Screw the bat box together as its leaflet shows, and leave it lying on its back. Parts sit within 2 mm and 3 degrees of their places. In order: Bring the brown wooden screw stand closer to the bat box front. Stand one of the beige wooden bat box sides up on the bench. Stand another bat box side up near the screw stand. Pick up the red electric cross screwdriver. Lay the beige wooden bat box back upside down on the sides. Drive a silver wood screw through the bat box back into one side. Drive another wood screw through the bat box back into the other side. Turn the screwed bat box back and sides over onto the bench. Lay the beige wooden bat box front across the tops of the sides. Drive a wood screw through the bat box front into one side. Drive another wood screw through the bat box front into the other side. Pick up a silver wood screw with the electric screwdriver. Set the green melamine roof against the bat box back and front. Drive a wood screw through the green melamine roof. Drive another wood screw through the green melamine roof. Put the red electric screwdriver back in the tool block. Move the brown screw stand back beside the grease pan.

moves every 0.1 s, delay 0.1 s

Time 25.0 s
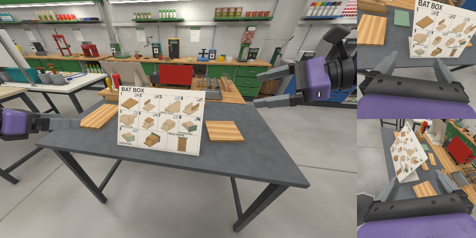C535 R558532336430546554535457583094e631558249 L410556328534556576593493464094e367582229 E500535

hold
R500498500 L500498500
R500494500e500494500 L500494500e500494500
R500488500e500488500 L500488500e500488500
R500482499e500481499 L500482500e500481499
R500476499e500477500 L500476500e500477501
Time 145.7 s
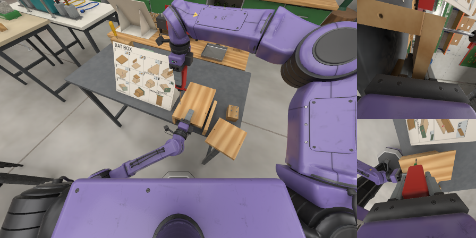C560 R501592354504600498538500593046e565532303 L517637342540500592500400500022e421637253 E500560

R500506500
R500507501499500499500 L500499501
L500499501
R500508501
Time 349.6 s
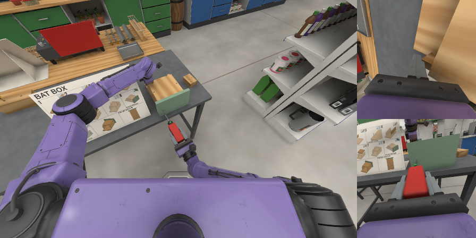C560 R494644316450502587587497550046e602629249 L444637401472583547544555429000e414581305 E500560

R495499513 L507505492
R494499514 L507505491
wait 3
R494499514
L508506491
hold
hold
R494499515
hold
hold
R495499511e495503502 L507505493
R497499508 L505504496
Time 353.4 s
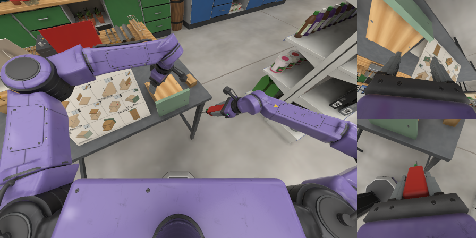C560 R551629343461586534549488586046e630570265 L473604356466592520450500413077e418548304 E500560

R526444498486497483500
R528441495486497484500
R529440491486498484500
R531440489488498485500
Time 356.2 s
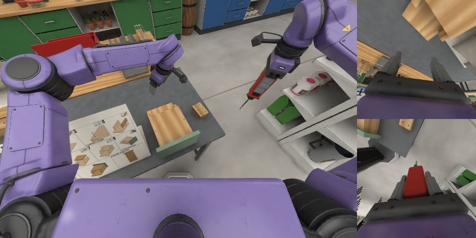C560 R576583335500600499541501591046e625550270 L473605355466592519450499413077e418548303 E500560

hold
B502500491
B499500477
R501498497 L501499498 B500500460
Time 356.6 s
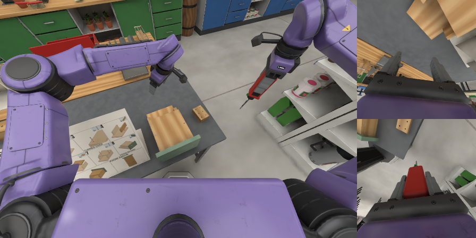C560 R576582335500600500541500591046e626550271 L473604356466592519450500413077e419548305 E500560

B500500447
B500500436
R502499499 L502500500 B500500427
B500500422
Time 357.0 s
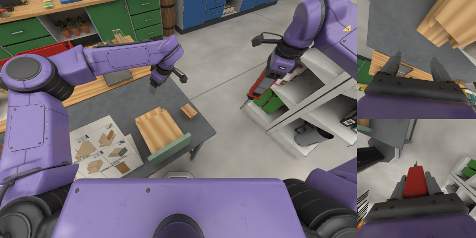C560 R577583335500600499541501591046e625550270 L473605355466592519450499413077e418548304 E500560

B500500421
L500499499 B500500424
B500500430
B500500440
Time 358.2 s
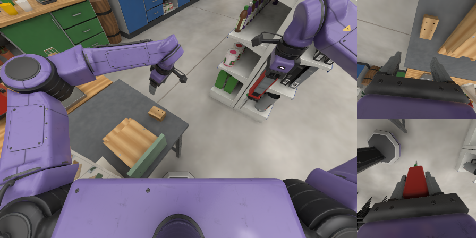C560 R576582335500600500541500591046e625550271 L473604356466592519450500413077e418548304 E500560

hold
hold
hold
hold
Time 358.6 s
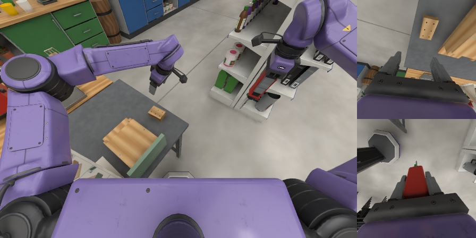C560 R576582335500600500541500591046e625550271 L473604356466592519450500413077e418548304 E500560

hold
hold
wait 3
R499493500e500494500 L499495500e500495500
R500486500e500487500 L500487500e500487500
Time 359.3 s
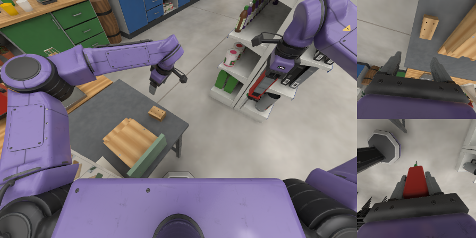C560 R576582335500600500541500591046e625550271 L473604356466592519450500413077e418548304 E500560

R500478499e500479500 L500479499e500479500
R500477499e500477500 L500477499e500478500
R499481499e500482500 L499482499e500482500
hold
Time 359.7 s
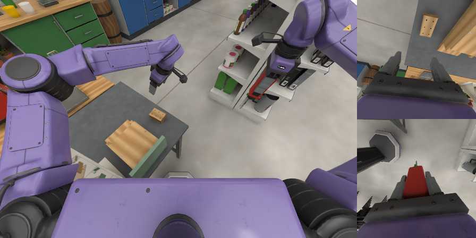C560 R576582336500600500541500591046e625550271 L473604356466592519450500413077e418548304 E500560

hold
R500499500 L500500500
hold
hold
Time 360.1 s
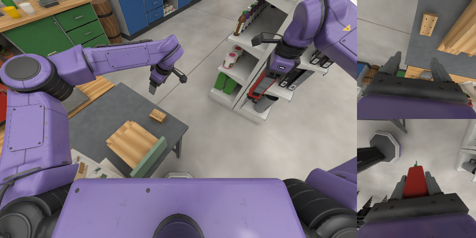C560 R576582335500600500541500591046e625550271 L473604356466592519450500413077e418548304 E500560

hold
L497519495
L494539491
L491555488
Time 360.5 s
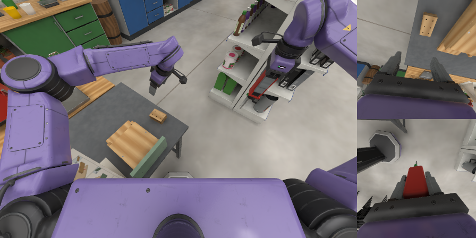C560 R576582335500600500541500591046e625550271 L472610354466592519450500413077e417551305 E500560

L491555488501499500500
L491555488
L492554487e491532501
L492552488
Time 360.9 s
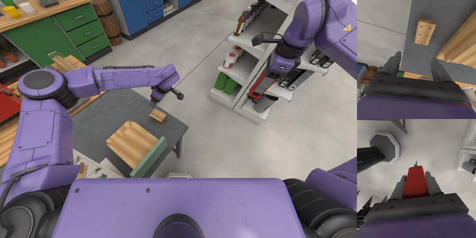C560 R576582335500600500541500591046e625550271 L469630350466592520451500413077e413561305 E500560

L493546489500500501500
L495533492
L497520495
L499508498
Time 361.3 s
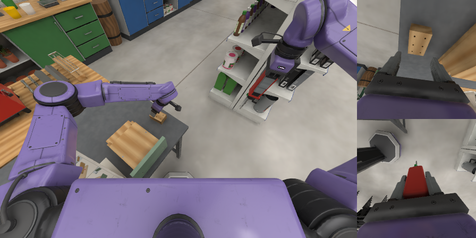C560 R576582335500600500541500591046e625550271 L467644347465591520451500413077e412569305 E500560

L499503499
hold
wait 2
L497514501
L495527503500500499500
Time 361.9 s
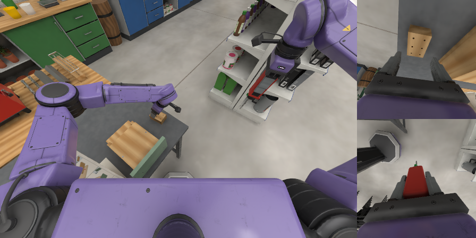C560 R576582335500600500541500591046e625550271 L467645347465592520451500413077e412570305 E500560

L494537502
L496535502
L498533500
L500529500e504519499
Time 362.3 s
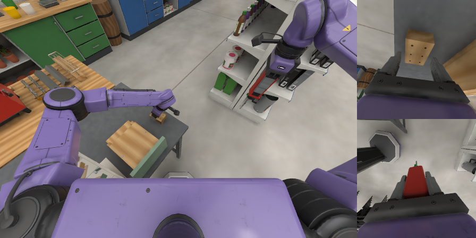C560 R576582335500600500541500591046e625550271 L465657348465592519451500413077e413577305 E500560

L501519499501500500500e503515499
L500509499
hold
hold
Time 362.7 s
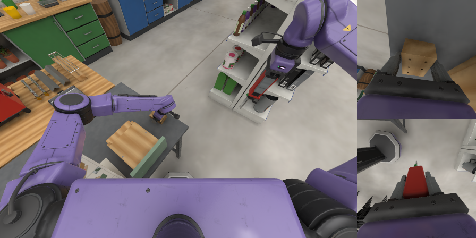C560 R576582335500600500541500591046e625550271 L465663348465592520451500413077e414580305 E500560

hold
L500500500500500500460
L500500500500500500460
L500500500500500500460
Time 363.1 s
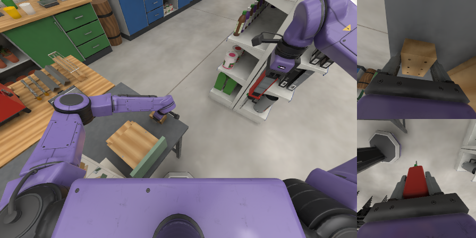C560 R576582335500600500541500591046e625550271 L465663348465592520451500413064e414580305 E500560

L500500500500500500490
L500500500500500500490
L500500500500500500490
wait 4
L499478500
L495459500499499499500
L478457503499497496500
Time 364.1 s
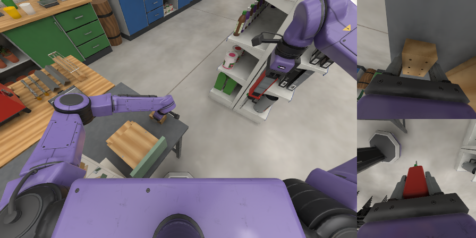C560 R576582335500600500541500591046e625550271 L465660348465592520451501413063e412577305 E500560

L458475503497495493500
L442491504496493491500
L436497503496492490500e449502467
L434500501496491491500e452505463
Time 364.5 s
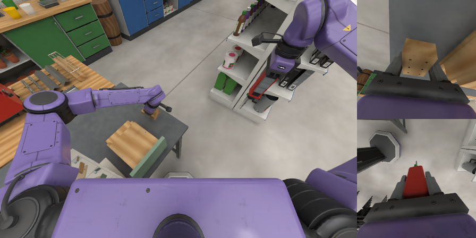C560 R576582335500600500541500591046e625550271 L451651349472595515457502410063e396573296 E500560

L435501498496490492500e457504462
L435500494497490493500
L436500491497489494500
L435501488497488495500
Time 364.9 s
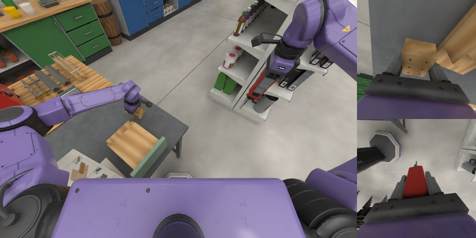C560 R576583335500600500541500591046e625550271 L427651348481598508468502405063e381574282 E500560

L436501486497487496500
L435502483498486498500
L436502481498486500500
L436502479499486502500
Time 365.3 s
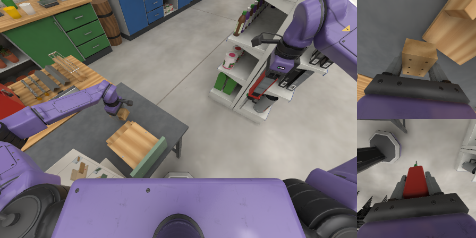C560 R576582335500600500541500591046e625550271 L405652342485599503484500401063e373573268 E500560

L436502479499487504500
L435502480499487506500
L434503481499487507500
L434503482499487508500
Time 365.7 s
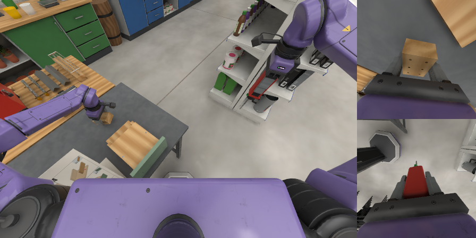C560 R576582335500600500541500591046e625550271 L381653335481598498500498400063e369572258 E500560

L434503483499488508500
L434502485499488509500
L433502486500489510500
L433502488500489511500
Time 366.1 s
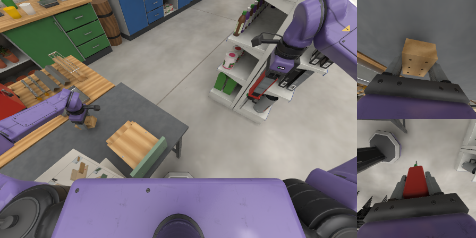C560 R576582335500600500541500591046e625550271 L358654328472596493516498401063e368572253 E500560

L437504490500490510500e501504500
L455514493500493507500e502508506
L475523497
L492521499500499502500
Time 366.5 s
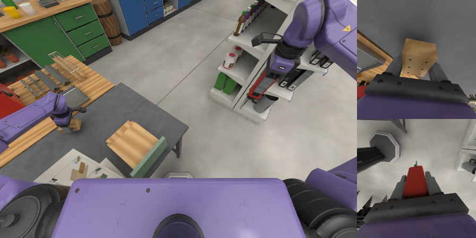C560 R576582335500600500541500591046e625550271 L338657324463592489527499404063e369573255 E500560

L499511501
hold
hold
hold
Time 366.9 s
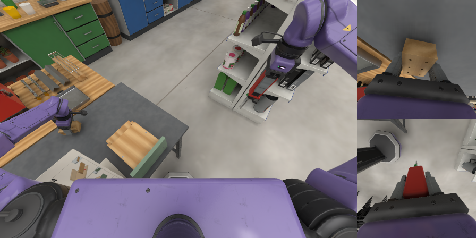C560 R576582335500600500541500591046e625550271 L336662324462592489527500404063e369574256 E500560

hold
hold
L500501500
L501503501501501501500
L501504501
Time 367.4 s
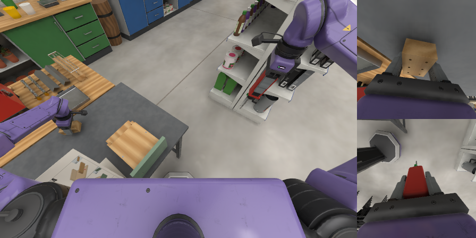C560 R576582335500600500541500591046e625550271 L336662324462592489527500404063e369574256 E500560

L501504500
hold
L500501499500500500514
hold
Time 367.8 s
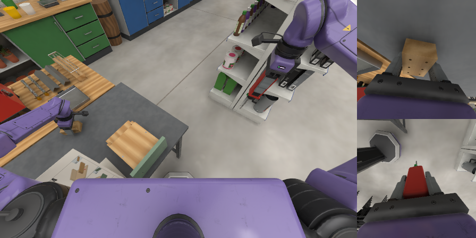C560 R576582335500600500541500591046e625550271 L336663325461591490526501404063e369574256 E500560

hold
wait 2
L500500500
hold
hold
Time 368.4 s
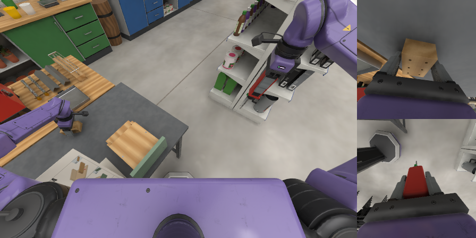C560 R576582335500600500541500591046e625550271 L337663325461592490527501404077e369575256 E500560

R512514497505500505500 L502479500
R525529495510500511500 L507458501500501499500
R537540488513501516500 L516443502501502499500
R541538480514500516500 L527444501502505499500
R539533471514499515500 L536451502504508498500
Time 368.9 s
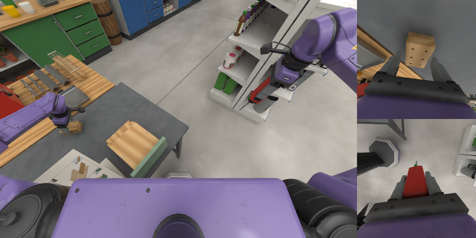C560 R585592333487599511541496591046e634563254 L340650325462592491525501403077e368571250 E500560

R535527466513497513500 L542457504505510497500
R533520460510496510500 L545461505505511496500
R533514456508495508500 L547462505505511496500
R536507453505494505500 L549461505505512496500
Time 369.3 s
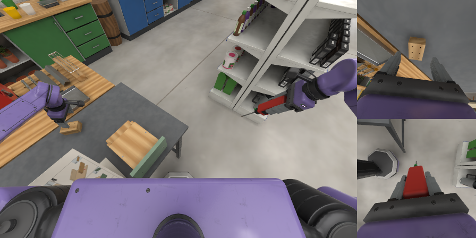C560 R598602322471592525539488591046e633578227 L355634327464593502513507401077e367570243 E500560

R539500452503492502500 L551460505505512496500
R542493455501490498500 L551460505506512496500
R545486461499488494500 L550461505506512496500
R549481472496486490500 L549461505506512496500
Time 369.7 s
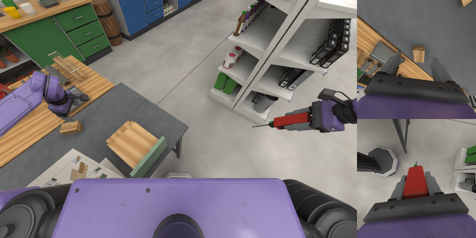C560 R612602305466590526530484594046e627582212 L372620330469594514499514401077e366569241 E500560

R552477484493486487500 L550461505505512496500
R553477497492486485500 L551461505505512496500
R553477508492487484500 L551461505505512496500
R553477518492487484500 L550460505506512496500
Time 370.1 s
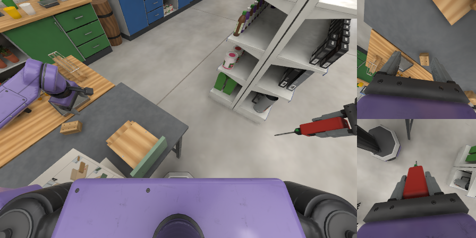C560 R631595300477596515512488599046e631571216 L390606332476594524485521403077e366567245 E500560

R552477524492488483500 L550460505506512496500
R551479531492488483500 L550460504506512496500
R546482533493490484500 L551461504505512496500
R531488525495493490500 L550460504505512496500e507488527
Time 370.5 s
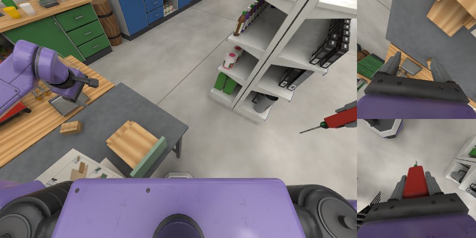C560 R650587308496600503495497600046e634563233 L408592334485593534472529409077e368563252 E500560

R514494514 L547463504505511496500
L533474502504508497500
hold
R498498499
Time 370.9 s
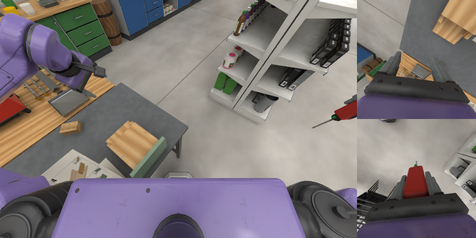C560 R656586313502600500490500600046e634563238 L423580335492591541462535414077e370560259 E500560

hold
L499501501500500499500
hold
L500500500
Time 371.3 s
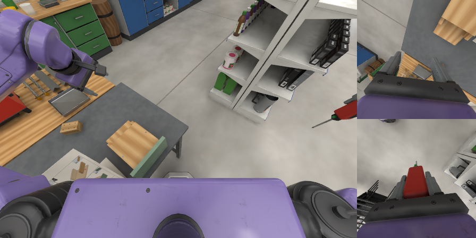C560 R656586313502600500491500600046e635563238 L424580335493591541462536415077e370560259 E500560

hold
hold
R498498499 L498500499
L498500500
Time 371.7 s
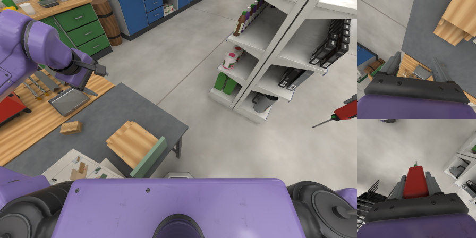C560 R656586313502600500491500600046e635563238 L424580335493591541463536415077e370560259 E500560

L498500500
hold
L499500499
hold
hold
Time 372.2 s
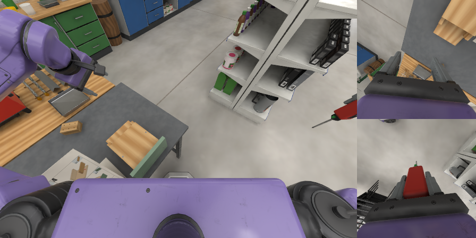C560 R655586313502600500491500600046e635563238 L423580335493591541463536415077e370560258 E500560

B500500501
B500500504
B500500508
R499499499 B500500513
B500500517
